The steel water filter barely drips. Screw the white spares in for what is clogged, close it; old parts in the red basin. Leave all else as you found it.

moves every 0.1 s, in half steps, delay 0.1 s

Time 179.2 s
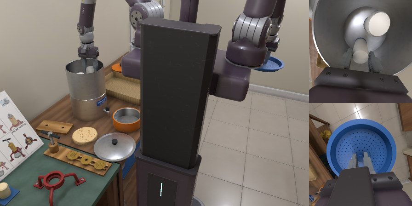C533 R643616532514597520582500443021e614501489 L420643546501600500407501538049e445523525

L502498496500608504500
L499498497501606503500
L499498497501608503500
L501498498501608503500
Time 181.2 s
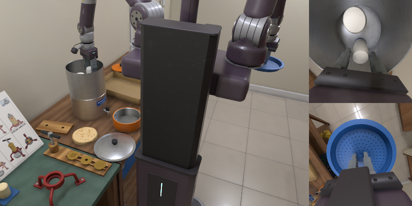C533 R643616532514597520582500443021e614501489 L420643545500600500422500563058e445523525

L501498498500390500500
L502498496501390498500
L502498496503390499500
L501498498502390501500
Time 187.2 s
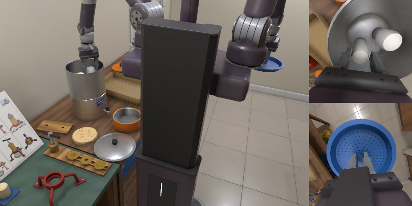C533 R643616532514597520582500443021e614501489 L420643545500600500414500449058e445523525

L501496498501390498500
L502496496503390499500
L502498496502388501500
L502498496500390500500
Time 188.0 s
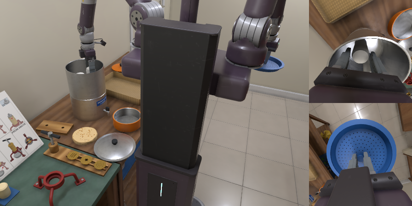C533 R643616532514597520582500443021e614501489 L420643546500600500555500417058e445523525

L501498498501390498500
L501498498501390498500
L501498498500396500500
L501498498502422501500
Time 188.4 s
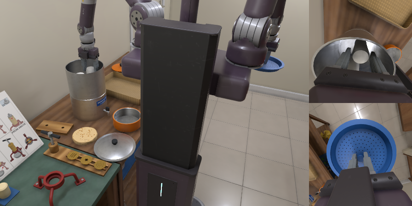C533 R643616532514597520582500443021e614501489 L420643546500600500600500491058e445523525

L502498496502452501485
L502496496500476500500
L502496496500496500500
L501496498500528500500
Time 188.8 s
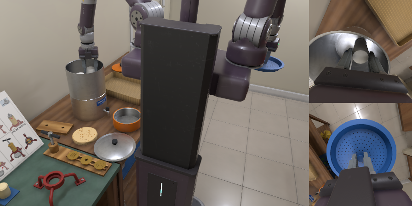C533 R643616532514597520582500443021e614501489 L420643546500600500599500513049e445523525

L501496498500560500500
L501496498500586500492
L501496498499600502500
L502496496499606502500
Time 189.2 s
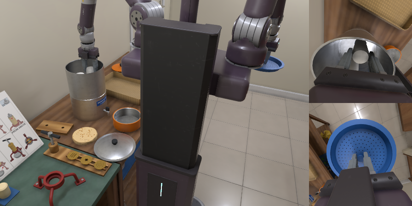C533 R643615532514597520582500443021e614501489 L420643546500600500591500458049e445523525

L502496496499608502500
L502496496499608502500
L502496496499608502500
L502498496499608502500
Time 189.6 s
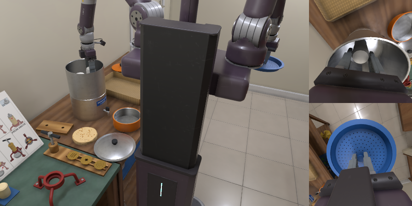C533 R643616532514597520582500443021e614501489 L420643546501600500543500410049e445523525

L502498496499610502500
L502498496499608502500
L502498496499608502500
L502500496499608502500
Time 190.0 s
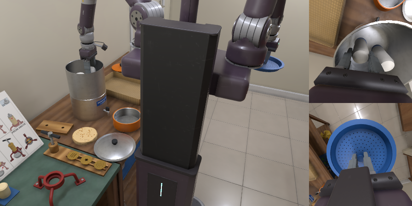C533 R643616532514597520582500443021e614501489 L420643546501600500456500410049e445523525

L502500496499608502500
L502500496499608502500
L502500496499608502500
L500502496499608502500
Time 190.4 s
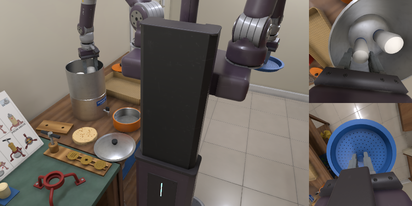C533 R643616532514597520582500443021e614501489 L420643546501600500405501468049e444524525

L500502496501610503500
L500502496501608503500
L500502496501608503500
L500502496500608504500
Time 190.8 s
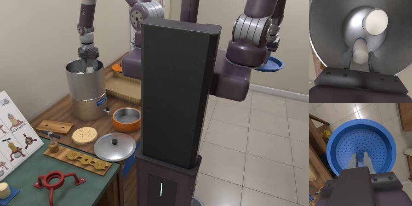C533 R643616532514597520582500443021e614501489 L420644546501600500411501546049e444524525

L500504496500604504500
L500504496501580503500
L500504496501554503500
L499504497501528503500
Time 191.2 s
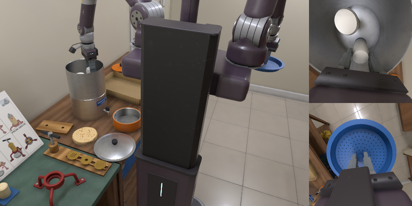C533 R643616532514597520582500443021e614501489 L421644546501600499452501588049e444524525

hold
hold
L500504496502522501500
L500504496502540501500
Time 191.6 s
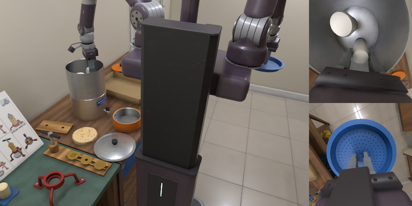C533 R643616532514597520582500443021e614501489 L421644546501600499457501590049e444524525

L500504496501532503500
hold
hold
L499500497502502501510
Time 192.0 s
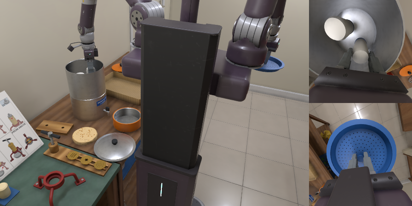C533 R643616532514597520582500443021e614501489 L421644546500600499474501597049e445524525

L499496497502502501509
L499496497
hold
hold
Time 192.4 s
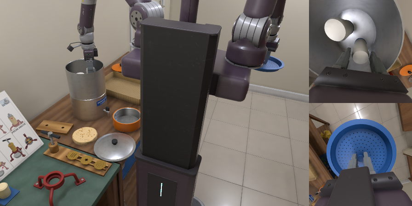C533 R643615532514597520582500443021e614501489 L420644545500600500475500597058e445524525

hold
hold
L501472498
L502446496
L504422495
